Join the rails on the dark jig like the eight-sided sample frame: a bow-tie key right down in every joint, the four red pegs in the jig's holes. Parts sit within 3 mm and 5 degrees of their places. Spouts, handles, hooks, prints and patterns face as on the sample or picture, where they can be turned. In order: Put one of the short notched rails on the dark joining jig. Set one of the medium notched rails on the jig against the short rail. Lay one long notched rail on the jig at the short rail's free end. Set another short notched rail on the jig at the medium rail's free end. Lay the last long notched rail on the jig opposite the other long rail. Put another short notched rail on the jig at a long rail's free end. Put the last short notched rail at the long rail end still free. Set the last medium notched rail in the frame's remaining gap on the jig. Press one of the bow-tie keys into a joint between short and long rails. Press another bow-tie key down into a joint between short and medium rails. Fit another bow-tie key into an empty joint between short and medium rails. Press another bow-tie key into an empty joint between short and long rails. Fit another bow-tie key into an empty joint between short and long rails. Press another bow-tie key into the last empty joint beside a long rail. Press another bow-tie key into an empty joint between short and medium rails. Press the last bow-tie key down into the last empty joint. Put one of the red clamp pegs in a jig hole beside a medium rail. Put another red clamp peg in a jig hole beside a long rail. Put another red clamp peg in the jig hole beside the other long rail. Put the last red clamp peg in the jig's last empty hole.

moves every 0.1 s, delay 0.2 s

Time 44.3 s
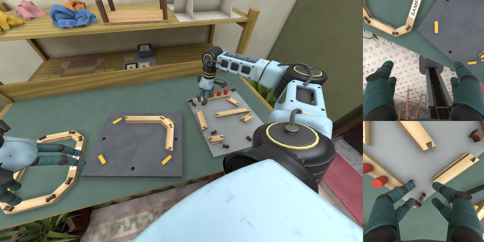C552 R535619384500600499449499414034t519475631i519525631m481525631r481475631e585556324 L418582271500600500578500563111t519566631i519434631m481434631r481566631e383539204 E461552

R568499517500512500500
R566503517500512499500
R562508515501511499500
R551516512501509499500
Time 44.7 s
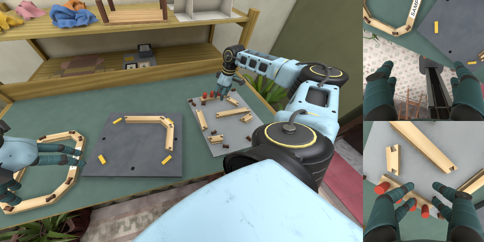C552 R559619390499600499437499422034t519475631i519525631m481525631r481475631e589554320 L418582271500600500578500563111t519566631i519434631m481434631r481566631e383539204 E461552

R539522509501507499500
R524520505
R512514503501503499500
hold
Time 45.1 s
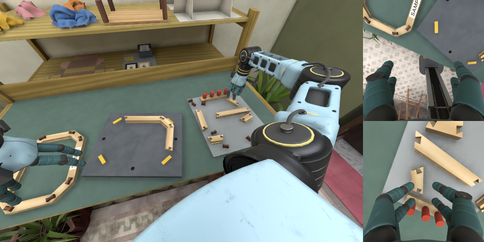C552 R576625395499600500430499429034t519475631i519525631m481525631r481475631e588555321 L418582271500600500578500563111t519566631i519434631m481434631r481566631e383539204 E461552

hold
hold
hold
hold
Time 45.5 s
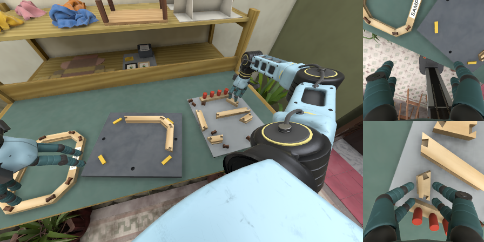C552 R578628396500600500428500430034t519475631i519525631m481525631r481475631e588556321 L418582271500600500578500563111t519566631i519434631m481434631r481566631e383539204 E461552

hold
R498499498
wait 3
R499505498
R499511498
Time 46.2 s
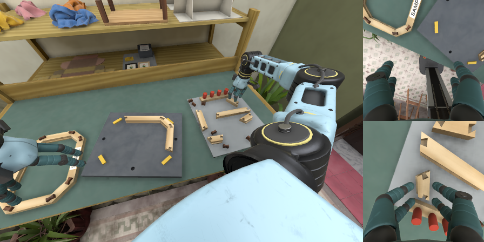C552 R577628396500600500428500430034t519475631i519525631m481525631r481475631e588556321 L418582271500600500578500563111t519566631i519434631m481434631r481566631e383539204 E461552

R499517498
R500517498
R500514498
R500509499500500500500
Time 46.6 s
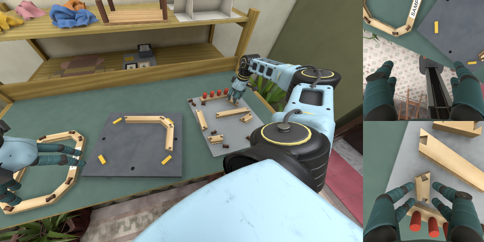C552 R577633395500600500428500430034t519475631i519525631m481525631r481475631e587557322 L418582271500600500578500563111t519566631i519434631m481434631r481566631e383539204 E461552

hold
hold
hold
R500499498
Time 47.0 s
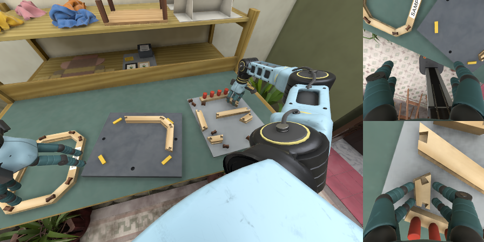C552 R577635395500600500428500430034t519475631i519525631m481525631r481475631e586558322 L418582271500600500578500563111t519566631i519434631m481434631r481566631e383539204 E461552

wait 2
Rt500504500i500495500m500495500r500504500
hold
Rt500504500i500495500m500495500r500504500
Rt500499500i500499500m500495500r500504500
Rt500503500i500495499m500495499r500505499
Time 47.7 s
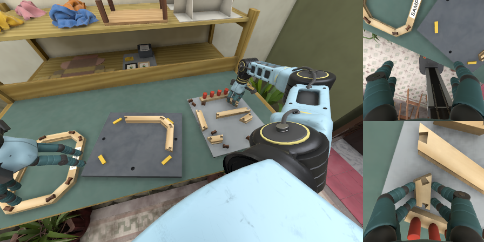C552 R577635395500600500428500430028t519477631i519522631m481521631r481478631e586558322 L418582271500600500578500563111t519566631i519434631m481434631r481566631e383539204 E461552

Rt500509497i500485495m500486495r500514495
Rt500515495i500477491m500478491r500522491
Rt500516494i500476490m500477490r500524490
R499495498500499500500t500515495r500523491
R498488497m500477490
R492474492500497500500t500514495
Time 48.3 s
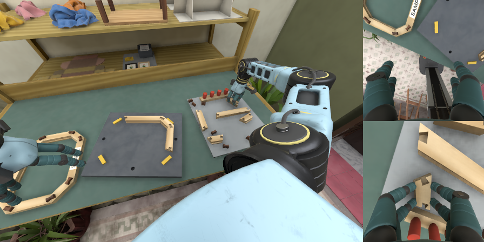C552 R577635395500600500428500430024t519480630i519520631m481520631r481479630e586558322 L418582271500600500578500563111t519566631i519434631m481434631r481566631e383539204 E461552

R483459485500493500500
R474453477500489501500
R467459471500485501500
R463472467500483500500
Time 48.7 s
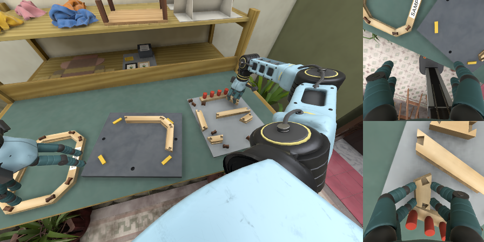C552 R574626393500600500432500427024t519480630i519520631m481520631r481479630e591553318 L418582271500600500578500563111t519566631i519434631m481434631r481566631e383539204 E461552

R461485466499482500500e511493488
R461494465499482500500e508497491
R461498465499482501500e506500494
R461499465499483501500
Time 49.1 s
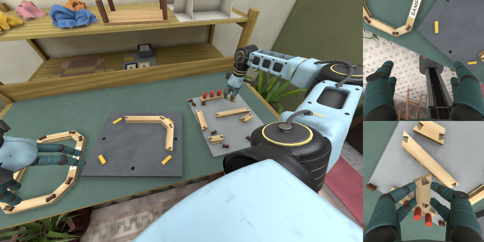C552 R561617382501600501448501415024t519480630i519520631m481520631r481479630e595549314 L418582271500600500578500563111t519566631i519434631m481434631r481566631e383539204 E461552

R460499464499483501500
R460500464499483500500
R460499464499482500500
R461500465499482501500
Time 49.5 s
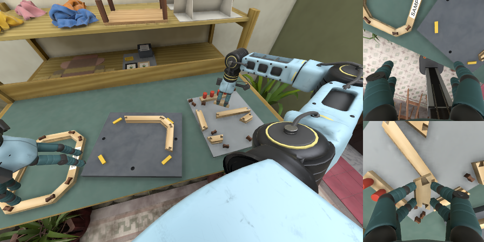C552 R548617371500600500466500406024t519480630i519520631m481520631r481479630e596549312 L418582271500600500578500563111t519566631i519434631m481434631r481566631e383539204 E461552

R461500465499482501500
R461500464500482501500
R461499464500483500500
R462499464500483500500
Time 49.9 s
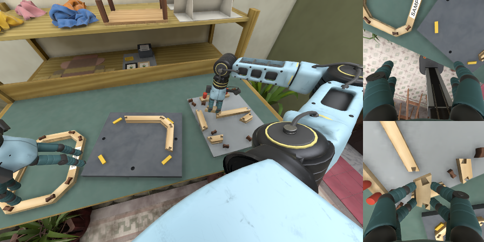C552 R535617359500600500487500401024t519480630i519520631m481520631r481479630e595550314 L418582271500600500578500563111t519566631i519434631m481434631r481566631e383539204 E461552

R462499465499483501500
R462499465499483501500
R462499465500483501500
R462499465500483500500
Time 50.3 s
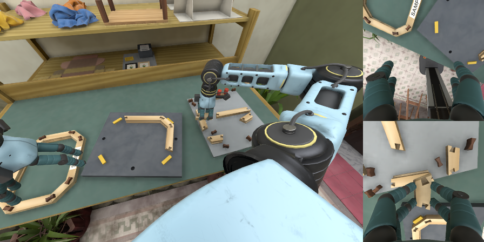C552 R522617347500600500507500400024t519480630i519520631m481520631r481479630e591553318 L418582271500600500578500563111t519566631i519434631m481434631r481566631e383539204 E461552

R462499464500482500500
R462500464500482500500e472513522
R463500464499483501500e468512521
R463499464499483500500e463512522
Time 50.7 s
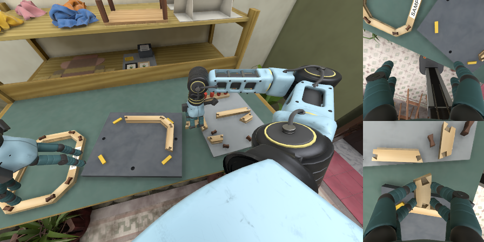C552 R508617335500600501528500404024t519480630i519520631m481520631r481479630e582558325 L418582271500600500578500563111t519566631i519434631m481434631r481566631e383539204 E461552

R463499464500483500500
R463499464500483500500
R463499464500483501500
R464501465500483501500
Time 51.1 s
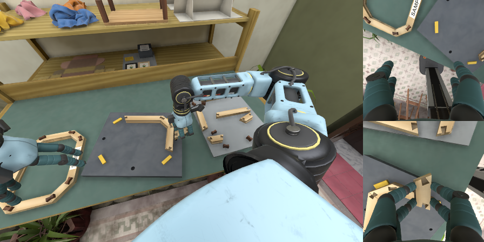C552 R496617323501600500547500412024t519480630i519520631m481520631r481479630e569562333 L418582271500600500578500563111t519566631i519434631m481434631r481566631e383539204 E461552

R465503466500484501500
R470509470499486500500
R476517476499489500500
R484519483500492501500
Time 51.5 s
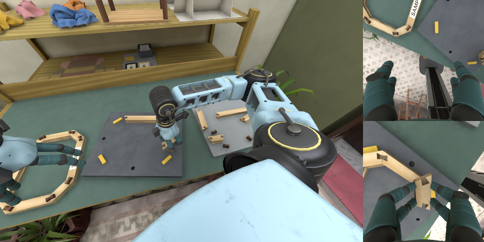C552 R483617311500600501564500423024t519480630i519520631m481520631r481479630e553567336 L418581271500600500578500563111t519566631i519434631m481434631r481566631e383539204 E461552

R491516490500495501500
R497509495
R500504498
hold
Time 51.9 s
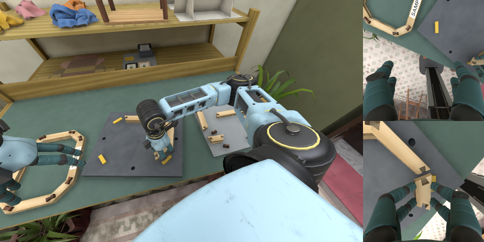C552 R478623306501600500571500429024t519480630i519520631m481520631r481479630e547571336 L418582271500600500578500563111t519566631i519434631m481434631r481566631e384539204 E461552

hold
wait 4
R502500500
hold
hold
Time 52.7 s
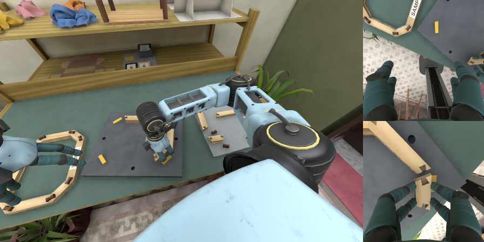C552 R477624306500600500571500429024t519480630i519520631m481520631r481479630e547571336 L418582271500600500578500563111t519566631i519434631m481434631r481566631e383539204 E461552

hold
hold
R501506499
R501512500499499499500
R502517500
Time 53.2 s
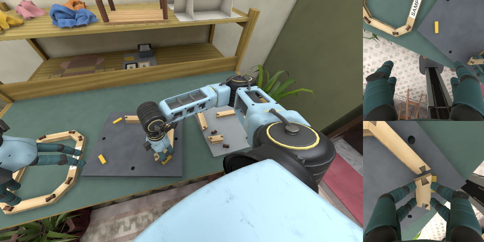C552 R478624306500600500571500429024t519480630i519520631m481520631r481479630e548571336 L418582271500600500578500563111t519566631i519434631m481434631r481566631e383539204 E461552

R501516500
R502512499
R502508499
R503504499
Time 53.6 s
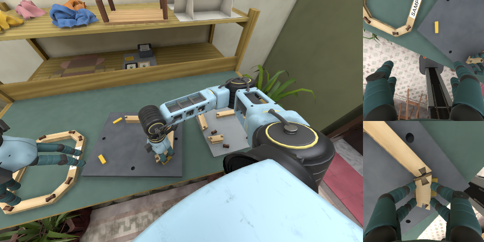C552 R478630306501600499571498430024t519480630i519520631m481520631r481479630e548573336 L418582271500600500578500563111t519566631i519434631m481434631r481566631e383539204 E461552

R503502500
R503501500
hold
R502500500
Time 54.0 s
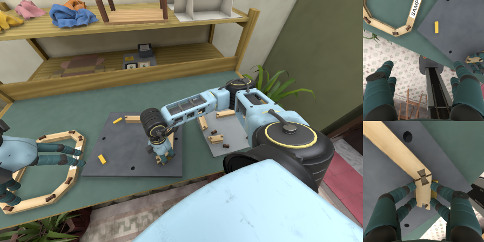C552 R479631306501600499571498430024t519480630i519520631m481520631r481479630e549573335 L418582271500600500578500563111t519566631i519434631m481434631r481566631e383539204 E461552

hold
hold
hold
Rt500510497i500483493m500483493r500516494
